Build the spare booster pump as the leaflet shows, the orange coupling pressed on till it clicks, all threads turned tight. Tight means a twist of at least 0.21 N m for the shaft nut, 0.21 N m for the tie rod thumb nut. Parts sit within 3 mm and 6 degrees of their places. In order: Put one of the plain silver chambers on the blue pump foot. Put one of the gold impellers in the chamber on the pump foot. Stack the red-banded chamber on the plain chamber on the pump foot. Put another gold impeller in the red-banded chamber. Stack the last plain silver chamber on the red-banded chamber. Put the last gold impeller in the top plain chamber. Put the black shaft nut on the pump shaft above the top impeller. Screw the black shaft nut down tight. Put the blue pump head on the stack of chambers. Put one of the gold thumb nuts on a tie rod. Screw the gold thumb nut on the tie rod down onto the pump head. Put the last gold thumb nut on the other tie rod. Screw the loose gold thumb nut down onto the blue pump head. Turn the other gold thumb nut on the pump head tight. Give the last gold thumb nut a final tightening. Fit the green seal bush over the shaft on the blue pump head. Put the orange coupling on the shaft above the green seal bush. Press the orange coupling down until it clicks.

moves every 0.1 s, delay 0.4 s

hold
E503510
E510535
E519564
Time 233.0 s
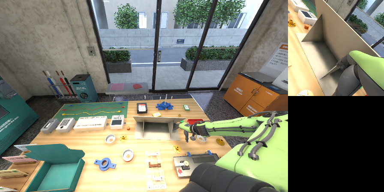C538 R568673352500600500452500588096t515488623i521606624m504606625r487607622e606568294 E471537

E524581
E523577
E516552
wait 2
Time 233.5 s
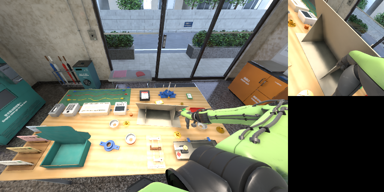C550 R576669349500600500457500590096t515488623i521606624m504606625r487607622e609563289 E475550

hold
hold
hold
hold
hold
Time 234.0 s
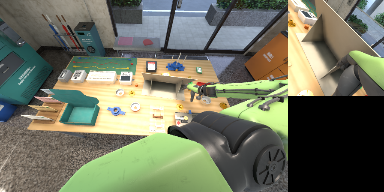C561 R582665347500600500462500593096t515488623i521606624m504606625r487607622e613560285 E478560

Ri499500500m500493500r500499500
Ri497500500m500467494r500480501
Ri495500500m501445473r501448487
Ri495500500m502450457r502438457
Rm502473461r502459447
Rr502486461
Rm500498493r501498487
Rm500499494r500500495
E501499
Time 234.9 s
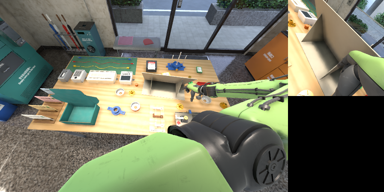C561 R582665347500600500462500593073t515488623i516605624m505547591r489545594e613560285 E478560

E514487
E537468
E555453
E553454
hold
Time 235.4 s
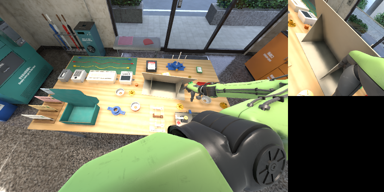C560 R583665347500600500463500593072t515488623i515605624m506543574r490540567e613560284 E478560

hold
hold
hold
hold
hold
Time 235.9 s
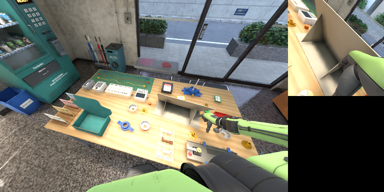C549 R606669322500600500484500599072t515488623i515605624m506543574r490540566e622564255 E491549

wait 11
R488497502501502500500
R475494503502503501500
R463489504503505501500
R455483504504508502500
R453476504506509502500
R455471504508510502500
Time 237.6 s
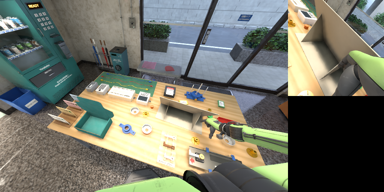C548 R604669321500600501487499599072t515488623i515605624m506543574r490540566e622564253 E492548

R459466504509511502500
R464462503509512502500
R470459503510514502500
R476459504510515502500
R483462504509515502500
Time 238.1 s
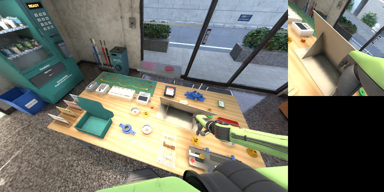C548 R580656324497599512504488599072t515488623i515605624m506543574r490540566e622570248 E492548

R490468506508516502500
R496478509505518503500
R497487512502517504500
R487489515500514507500
R475488516498510510500
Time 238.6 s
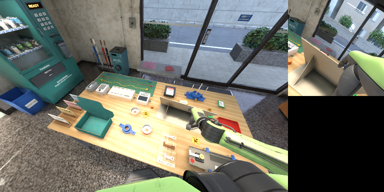C548 R567635326499595530530472591072t515488623i515605624m506543574r490540566e615592240 E492548

R465486516498505512500
R458483515498499512500
R455480514499495511500
R455478513501493510500
R456476512502491509500
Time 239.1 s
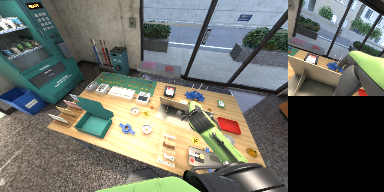C548 R558627333494595531556477580072t515488623i515605624m506543574r490540566e584626249 E492548

R456474510502490509500
R456472508503490508500
R457470507504489507500
R459470506504488506500
R460472505503488505500
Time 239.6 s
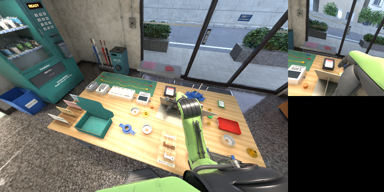C548 R533615340473592529550487586072t515488623i515605624m506543574r490540566e551634268 E492548

R467481503501490504500
R478493502499493502500
R489499501499496501500
R496500500
hold
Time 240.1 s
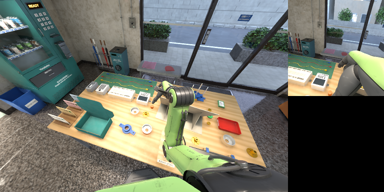C548 R511599344456586527532487594072t515488623i515605624m506543574r490540566e526629281 E492548

hold
hold
B500500506
B500500521
B500500539
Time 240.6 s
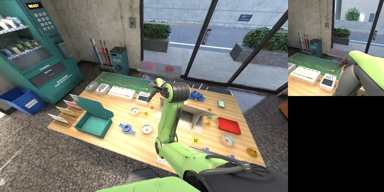C548 R506598344454585523527489596072t515488623i515605624m506543574r490540566e523628281 E492548

B500500551
R498500501 B500500550
B500500539
B500500520
hold
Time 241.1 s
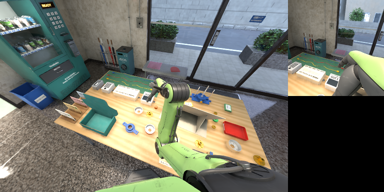C548 R506598344454585523527489596072t515488623i515605624m506543574r490540566e523628281 E492548

R502500499
hold
hold
hold
hold
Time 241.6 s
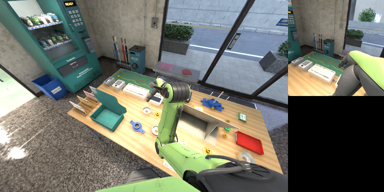C548 R506598344454585523527489596072t515488623i515605624m506543574r490540566e523628281 E492548

hold
hold
R500503500e500503500
R500509500e500509500
R500515500e500515500
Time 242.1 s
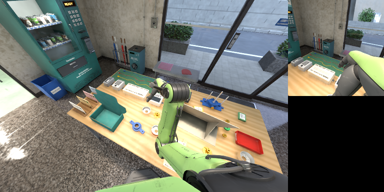C548 R506598344454585523527489596072t515488623i515605624m506543574r490540566e523628281 E492548

R500520500e500519499
R500524500e500523496
R500525500e500523496
R500522500e500521499
R500520500e500520501
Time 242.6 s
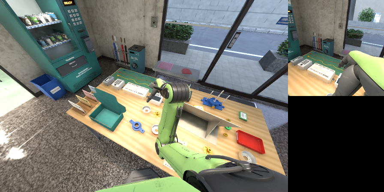C548 R506599344454586523527488596072t515488623i515605624m506543574r490540566e523629281 E492548

R500521500e500521499
R500520500e500520500
R500520500e500520500
R500520500e500520500
R500519500e500519501
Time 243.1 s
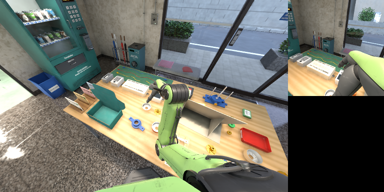C548 R506600344454586523527488596072t515488623i515605624m506543574r490540566e524629279 E492548

R500519500e500519501
R500519500e500520501
R500520500e500520500
R500520500e500520500
R500520500e500520500
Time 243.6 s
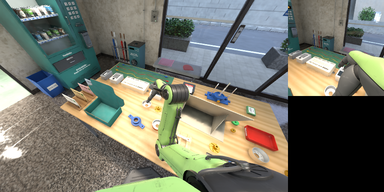C548 R506600344454586523527488596072t515488623i515605624m506543574r490540566e523629279 E492548

R500519500e500520501
R500517500e500519503
R500513500e499516507
R500508500e499510505
hold
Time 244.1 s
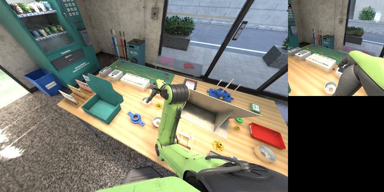C548 R506600344454586523527488596072t515488623i515605624m506543574r490540566e523629279 E492548

hold
hold
hold
R499509507499500500500
R498519516498501500500
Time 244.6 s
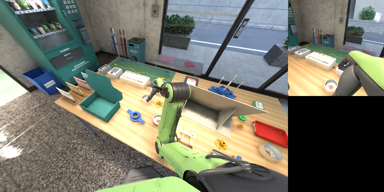C548 R506598344454585524527488596072t515488623i515605624m506543574r490540566e523628281 E492548

R498528524498501499500
R498534529498501499500
R498538532497502499500
R497539533497502499500
R497539534497501499500
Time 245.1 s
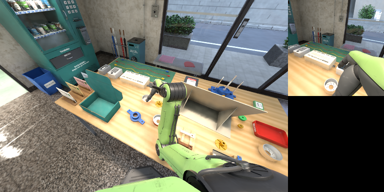C548 R506606350455586522528490596072t515488623i515605624m506543574r490540566e525630279 E492548

R498539534497501499500
R498538534497502499500
R498538533497501499500
R499535530498501499500
R499531524499501499500
